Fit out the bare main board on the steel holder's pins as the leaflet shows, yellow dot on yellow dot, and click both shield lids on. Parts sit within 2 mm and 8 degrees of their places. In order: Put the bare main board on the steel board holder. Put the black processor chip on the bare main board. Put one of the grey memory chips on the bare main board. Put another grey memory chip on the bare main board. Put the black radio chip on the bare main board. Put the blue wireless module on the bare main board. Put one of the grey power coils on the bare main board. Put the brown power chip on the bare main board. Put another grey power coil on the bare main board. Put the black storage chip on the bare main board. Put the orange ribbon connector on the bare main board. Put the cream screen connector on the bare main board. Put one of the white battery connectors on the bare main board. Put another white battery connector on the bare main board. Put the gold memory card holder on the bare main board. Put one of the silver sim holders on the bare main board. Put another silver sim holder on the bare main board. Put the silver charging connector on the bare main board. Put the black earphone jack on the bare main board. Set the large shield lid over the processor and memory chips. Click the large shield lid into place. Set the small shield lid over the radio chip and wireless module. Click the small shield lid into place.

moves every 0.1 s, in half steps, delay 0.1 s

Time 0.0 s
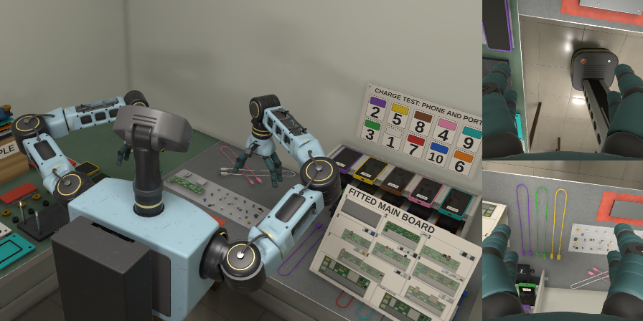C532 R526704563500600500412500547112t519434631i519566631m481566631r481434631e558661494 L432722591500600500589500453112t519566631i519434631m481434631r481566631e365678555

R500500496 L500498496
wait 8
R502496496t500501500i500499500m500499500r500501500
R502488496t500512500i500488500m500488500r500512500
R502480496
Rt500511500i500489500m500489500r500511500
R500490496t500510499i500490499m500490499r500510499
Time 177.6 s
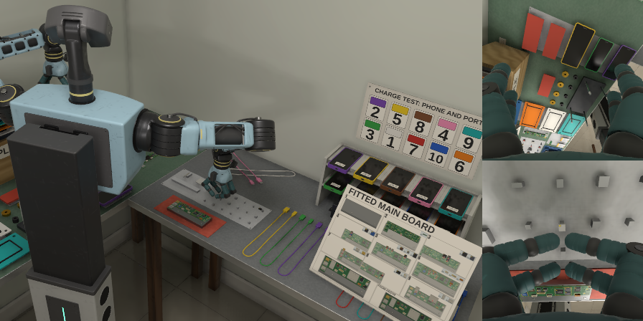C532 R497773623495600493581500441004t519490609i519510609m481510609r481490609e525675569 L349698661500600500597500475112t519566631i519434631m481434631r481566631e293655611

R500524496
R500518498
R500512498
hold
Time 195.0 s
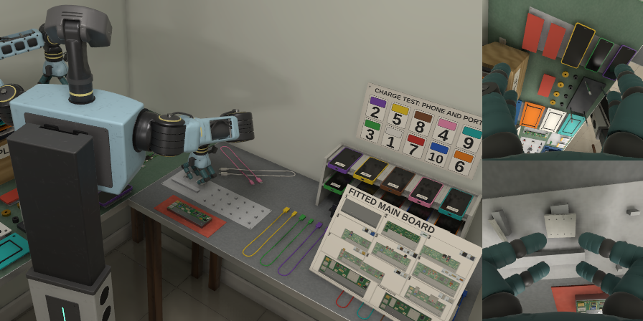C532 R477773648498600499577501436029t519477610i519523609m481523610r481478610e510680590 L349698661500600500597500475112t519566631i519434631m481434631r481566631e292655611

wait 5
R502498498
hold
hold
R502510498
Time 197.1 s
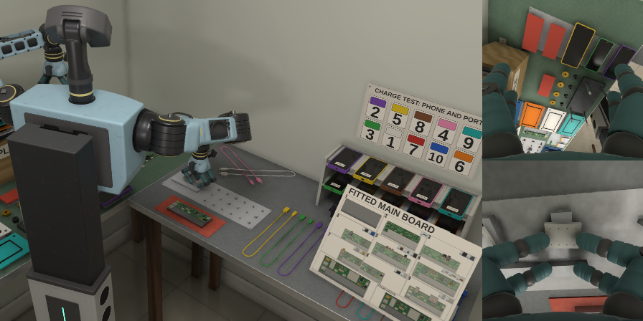C532 R477778648498600499578501437022t519481610i519520609m481518609r481482609e508682591 L349698661500600500597500475112t519566631i519434631m481434631r481566631e293655611

Rt500501500i500501500m500495500r500505500
Rt500500499m500495500r500505500
Rm500495500r500505500
Rm500495500r500505500
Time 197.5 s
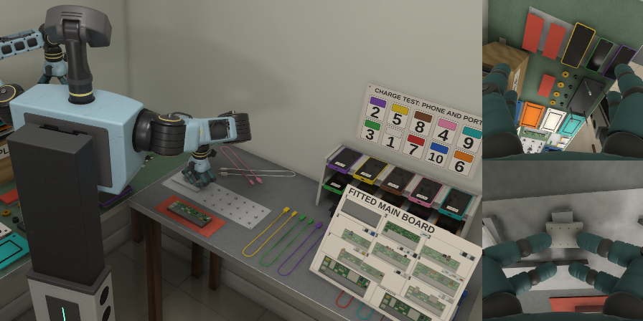C532 R477778648498600499578501437023t519482609i519521609m481513609r481487609e508682591 L349698661500600500597500475112t519566631i519434631m481434631r481566631e293655611

Rm500495500r500505500
Rm500495500r500505500
Rm500495500r500505500
Rt500501499i500499499m500499499r500501499
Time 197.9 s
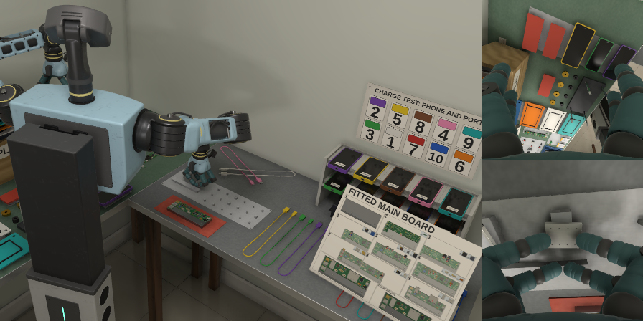C532 R477778648498600499578501437023t519482609i519520609m481507609r481493610e508682591 L349698661500600500597500475112t519566631i519434631m481434631r481566631e293655611

Rt500502499i500497499m500499498r500501498
hold
Rm500499499r500501499
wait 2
R500494498
R500488498
R500476492
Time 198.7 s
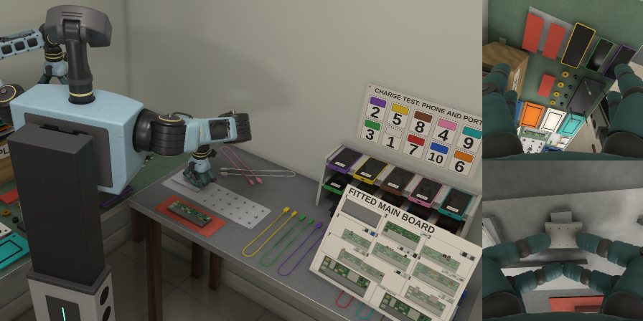C532 R477778648498600499578501437022t519482609i519520609m481507608r481493608e508682591 L349698661500600500597500475112t519566631i519434631m481434631r481566631e293655611

R501468480500498500500
R501466450498496502500
R502470420494496504500
R503476390492496506500
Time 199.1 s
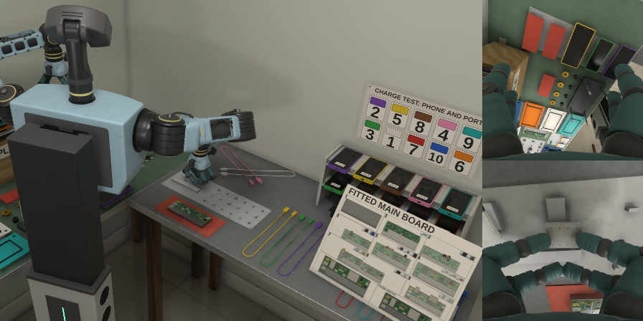C532 R477773642497600498579501438022t519482609i519520609m481507608r481493608e513678586 L349698661500600500597500475112t519566631i519434631m481434631r481566631e292655611

R503482374492496506500
R502488364492496504500
R500492362492496504500
R500498364492496504500e540486425
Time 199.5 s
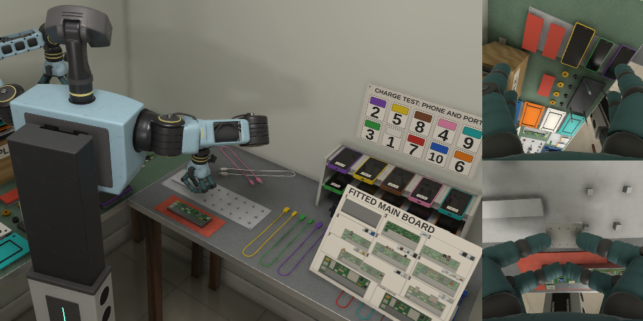C532 R477770620495600495580501440022t519482609i519520609m481507608r481493608e523676574 L349698661500600500597500475112t519566631i519434631m481434631r481566631e293655611

R500500370492496506500
R499502388492496506500
R500504408492496504500
R500506436
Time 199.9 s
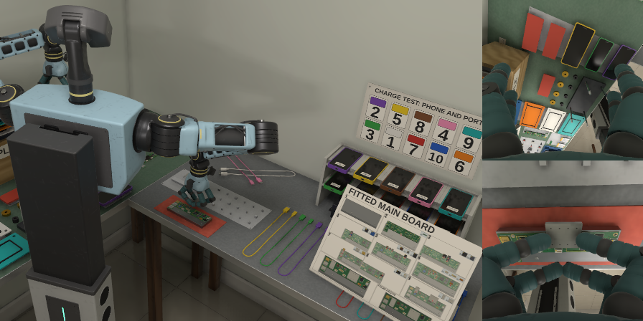C532 R477770601493599491581501442022t519482609i519520609m481507608r481493608e528674562 L349698661500600500597500475112t519566631i519434631m481434631r481566631e293655611

R501504458494498502500
R501502478
hold
hold
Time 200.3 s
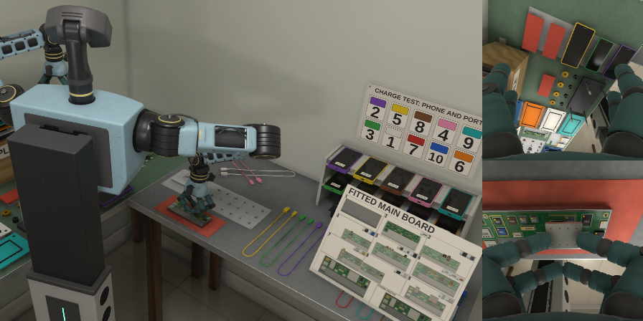C532 R477771596492599489582500442022t519482609i519520609m481507608r481493608e529674559 L349698661500600500597500475112t519566631i519434631m481434631r481566631e293655611

hold
R498508498500498498500
R498516498
R498522498498498498500
R498522498
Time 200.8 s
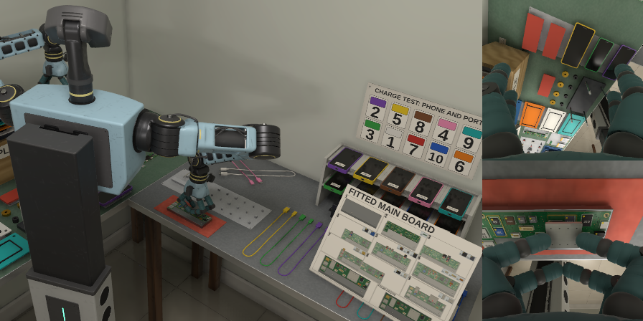C532 R477773596493599488582499443022t519482609i519520609m481507608r481493608e528675560 L349698661500600500597500475112t519566631i519434631m481434631r481566631e293655611

R498518498
R500512498t500501500i500498499
R500506498502500500500i500499500
Rt500499500i500501500m500501500r500499500
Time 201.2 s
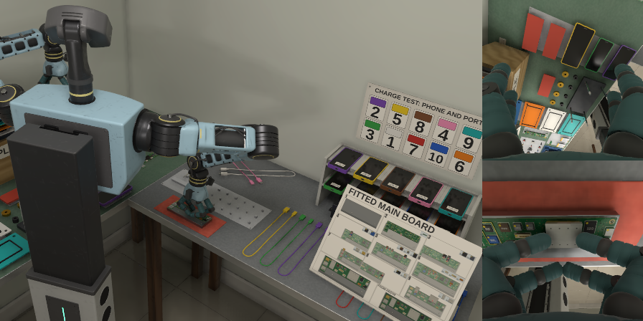C532 R477776596493599487582499443022t519482609i519520609m481507608r481493608e527676562 L349698661500600500597500475112t519566631i519434631m481434631r481566631e293655611

Rt500496500i500504500m500504500r500496500
Rt500494500i500505501m500506500r500494500
Rt500496500i500504500m500513500r500486500
Rt500499500i500500499m500512501
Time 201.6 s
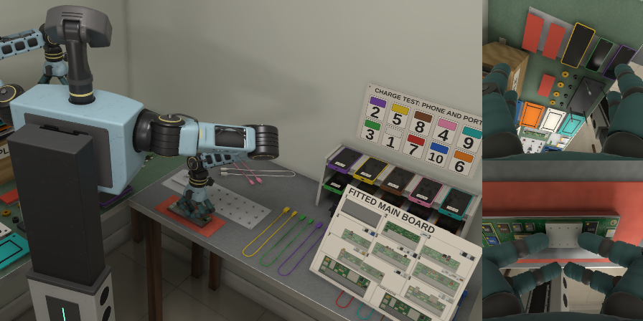C532 R477776596493599488582499443030t519478609i519524610m481511608r481489609e527677561 L349698661500600500597500475112t519566631i519434631m481434631r481566631e293655611

Ri500498500
Ri500498500
hold
hold
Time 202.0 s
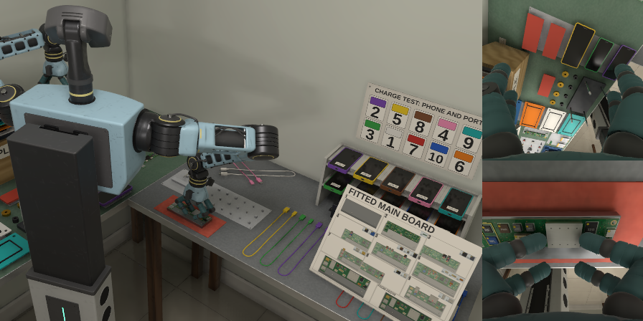C532 R477776596493599488582499443029t519478609i519523609m481521609r481478609e527677561 L349698661500600500597500475112t519566631i519434631m481434631r481566631e293655611

R500496498500500498500
R500494498
R498492496500500500500
R496494492502502504500
hold
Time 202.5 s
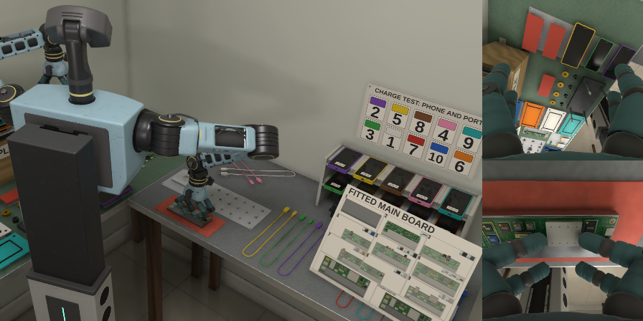C532 R477775596494599488582499443029t519478609i519522609m481522609r481478609e528676561 L349698661500600500597500475112t519566631i519434631m481434631r481566631e293655611

hold
hold
hold
Rt500505500i500495500m500495500r500505501
hold
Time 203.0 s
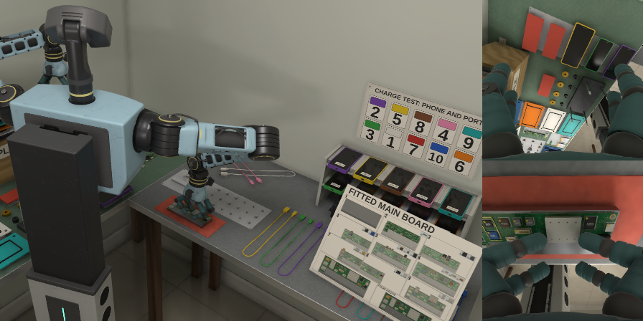C532 R477775595492599489582500443029t519478609i519522609m481522609r481478609e528676560 L349698661500600500597500475112t519566631i519434631m481434631r481566631e293655611

Rt500505500i500495500m500495500
Rt500505500i500495500m500495500r500505500
Rt500505500i500495500m500495500r500505500
Rt500505500i500495500m500495500r500505500
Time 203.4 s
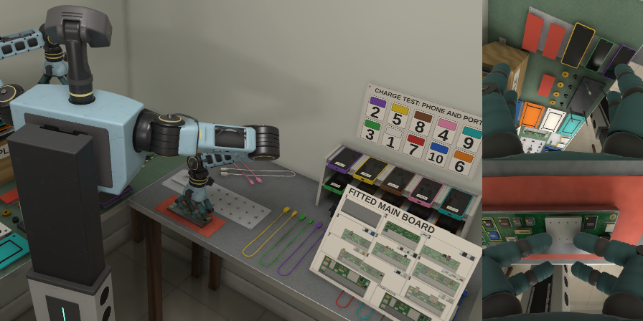C532 R477775595492599489582500443016t519484609i519516609m481516609r481484609e528676560 L349698661500600500597500475112t519566631i519434631m481434631r481566631e293655611

Rt500505500i500495500m500495500r500505500
Rt500505500i500495500m500495500r500505500
Rt500505500i500495500m500495500r500505500
Rt500505500i500495500m500495500r500505500
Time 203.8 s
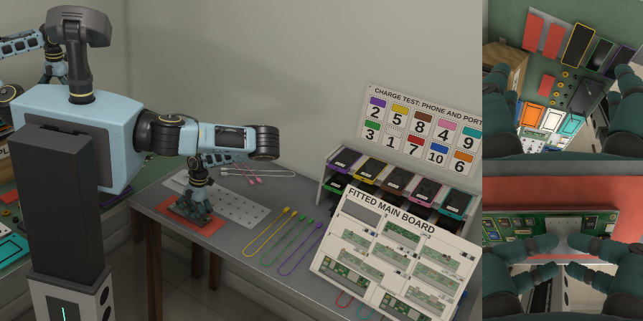C532 R477775595492599489582500443004t519490609i519511609m481510609r481489609e528676560 L349698661500600500597500475112t519566631i519434631m481434631r481566631e293655611

Rt500505500i500495500m500495500r500505500
Rt500501499i500498499m500499499r500502499
R500500498t500502498i500496497m500496497r500504497
R500504498m500497498r500503498
R500506498i500497498r500503498
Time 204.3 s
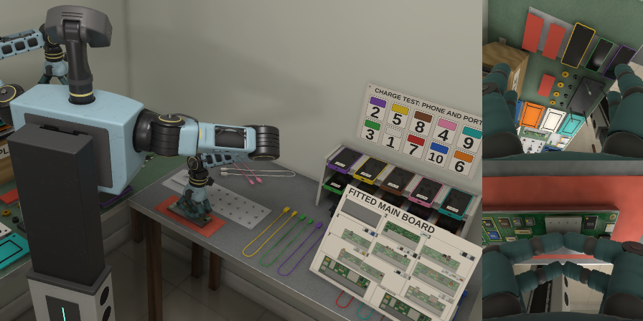C532 R477775595492599489582500443000t519494609i519507609m481506609r481493609e528676560 L349698661500600500597500475112t519566631i519434631m481434631r481566631e293655611

R500508498
R500508498
R500508498
R500510498t500503499i500495498m500495497r500505497
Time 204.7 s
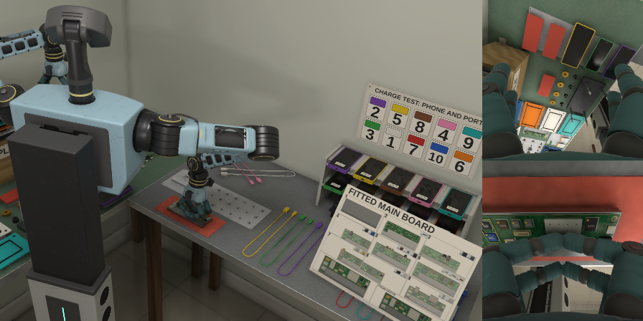C532 R477776595492599489582500443000t519494608i519507608m481506609r481493609e528677560 L349698661500600500597500475112t519566631i519434631m481434631r481566631e293655611

R502510498t500504498i500493496m500493495r500507495
R502510498
Ri500494497
R502506498m500494496
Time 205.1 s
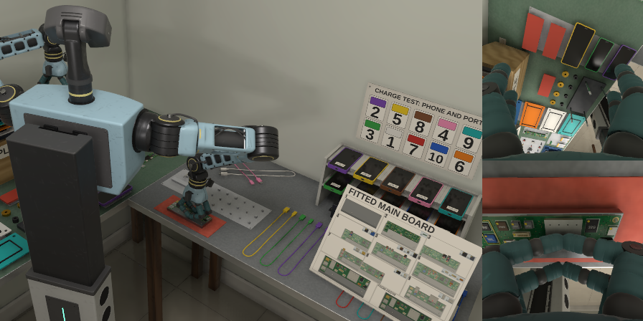C532 R477776595492599490582500443000t519495607i519506607m481505609r481494609e528677561 L349698661500600500597500475112t519566631i519434631m481434631r481566631e293655611

R502500498
R502494498
R502488498
R500488498
Rt500504498
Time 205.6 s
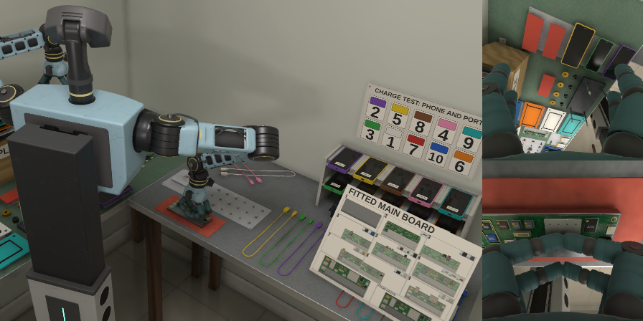C532 R477775595492599489582500443000t519495608i519506608m481505609r481494609e528676560 L349698661500600500597500475112t519566631i519434631m481434631r481566631e293655611

R498494496
hold
R500498498
hold
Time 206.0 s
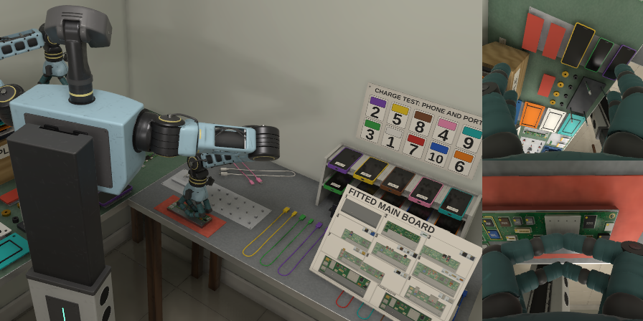C532 R477775595492599489582500443000t519495609i519506609m481505609r481494609e528676560 L349698661500600500597500475112t519566631i519434631m481434631r481566631e293655611

Rt500503498i500496497m500496497r500504497
Rt500500499i500498499m500499499r500502499
R498500498i500499499r500501499
hold
Rr500501498
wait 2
R500494500m500499499
R500490500
R498488506500504500500t500496500i500503499m500503499r500498499
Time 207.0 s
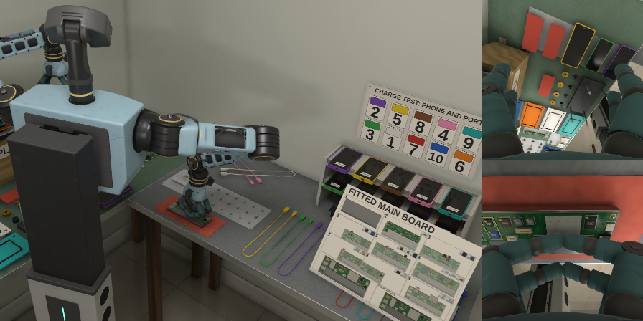C532 R477774595492599489582500443000t519494608i519507609m481506609r481493609e528676560 L349698661500600500597500475112t519566631i519434631m481434631r481566631e293655611

R496488510500510498500t500489500i500510500m500511500r500490500
R493490520502520498500t500487501i500514501m500515501r500486501
R489492528504528496500t500488501i500513501m500513501r500487501
R487492540504536496500i500508500e491498530
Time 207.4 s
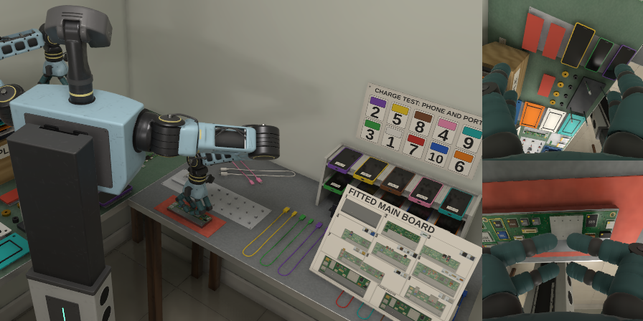C532 R476772598492599490578500437017t519483609i519516609m481516609r481484609e528676561 L349698661500600500597500475112t519566631i519434631m481434631r481566631e293655611

R485494548506542494500t500497500m500503500r500497500
R482494560506544494500i500501500
R480496567506544494500
R478496575504546494500t500501500i500499500r500501500
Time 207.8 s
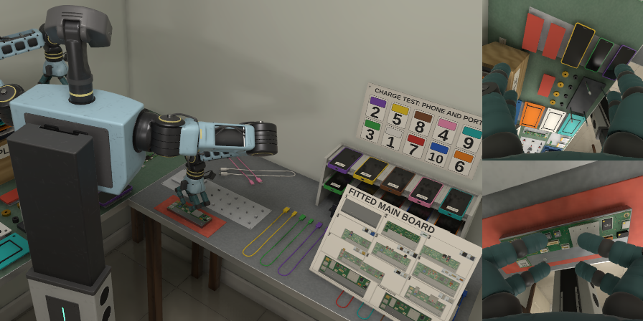C532 R473772606493600494561500421027t519479609i519522609m481521609r481479609e525676568 L349698661500600500597500475112t519566631i519434631m481434631r481566631e293655611

R478498581504546494500
R478500587504546494500
R476502589504544494500
R476502591504544492500
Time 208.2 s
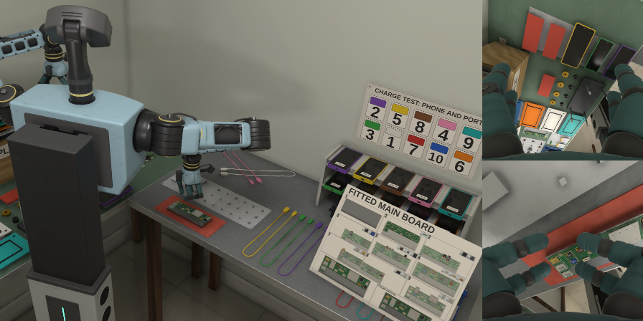C532 R470771621496600497537499407026t519479609i519521609m481521609r481479609e520679578 L349698661500600500597500475112t519566631i519434631m481434631r481566631e293655611

R477502593504546492500
R477502593504546492500e444514563
R479504593504546492500e438512562
R480506591502544492500
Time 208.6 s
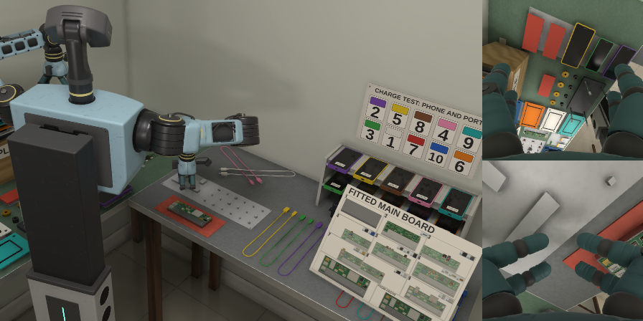C532 R466772637500600499512499401025t519480609i519521609m481521609r481479609e511682588 L349698661500600500597500475112t519566631i519434631m481434631r481566631e293655611

R480506589502544492500
R482506586502544492500
R484506580502546492500
R488506574502544492500
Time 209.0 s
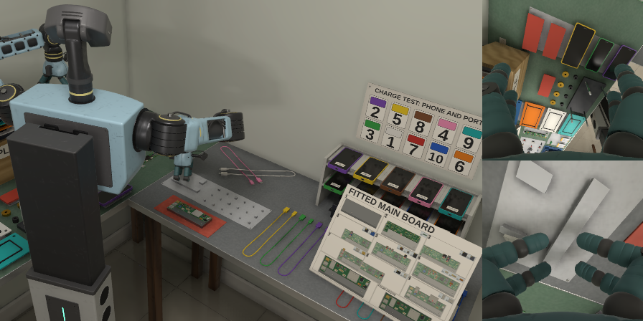C532 R463773652504600498485499401025t519480609i519521609m481521609r481479609e498685597 L349698661500600500597500475112t519566631i519434631m481434631r481566631e292655611

R490508564500542492500
R493506550500536494500
R495504536500528494500
R499502522502520496500
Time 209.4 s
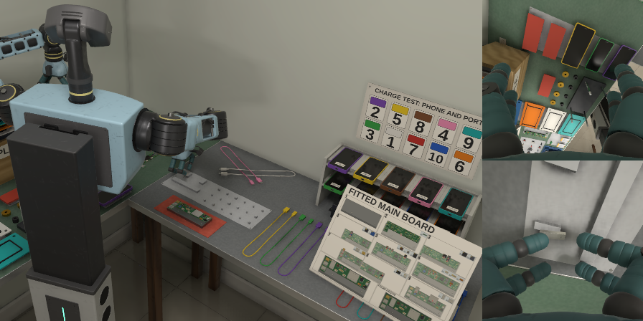C532 R461775663507600496462499407025t519480609i519521609m481521609r481479609e486687603 L349698661500600500597500475112t519566631i519434631m481434631r481566631e292655611

R502500512502512496500
R502500504502506498500
hold
hold
